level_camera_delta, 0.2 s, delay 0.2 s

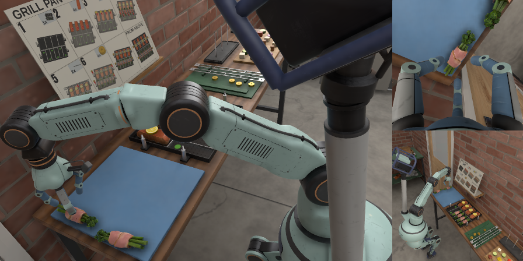R -404 597 495, 0 100 1, -46 1 -89, 58, tips 0 -37 146, 32 19 147, -32 19 147. Base. Camera 692, -6 62 78, 100 10 0

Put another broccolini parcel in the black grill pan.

R491504492500500501501t500500500i500500500m500500500
